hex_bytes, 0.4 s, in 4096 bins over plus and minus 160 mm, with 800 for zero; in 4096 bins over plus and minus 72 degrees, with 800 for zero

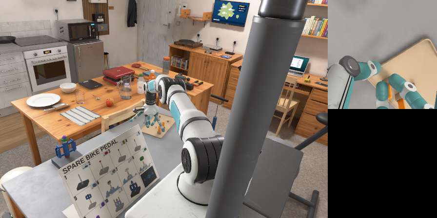R -38 756 1186, 0 100 0, 42 0 91, 18, tips 0 -17 147, 111 -36 131, 10 14 147, -10 14 146, -112 -36 129. Base. Camera 1721, 3 47 88, 100 -7 0

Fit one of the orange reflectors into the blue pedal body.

8057E87F67FA7FE800E278008008008008008008008008008008008008008008007EA59C800
